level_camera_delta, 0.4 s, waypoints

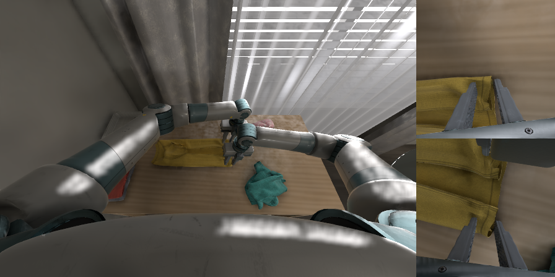R 115 693 292, -12 99 -1, 99 12 6, 34. L 111 693 425, -12 99 -1, 99 12 6, 34. Base. Head 0 57. Camera 1471, 0 84 54, 100 0 0

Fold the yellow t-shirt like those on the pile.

R500501500500500500501 L500502500500500501500 B499500500 E503500
